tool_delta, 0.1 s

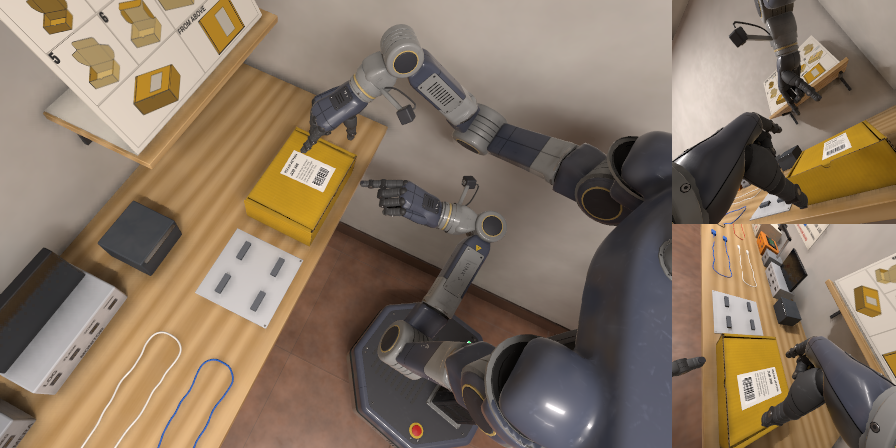R 59 672 518, -5 100 6, -91 -2 -41, 64, tips 15 -7 124, 15 101 125, 6 43 74, -10 40 66, -21 39 59. L 173 734 423, -78 59 22, 58 81 -12, 71, tips 15 13 123, 15 -103 125, 7 -43 74, -10 -40 66, -21 -39 59. Base. Camera 889, 10 90 43, 99 -11 0

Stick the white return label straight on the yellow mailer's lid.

R500500500500500500507t500495499i500505499r500500500l500500500 L500500500500500500499t500500500i500498499m500500500r500500499l500500500 B500500500
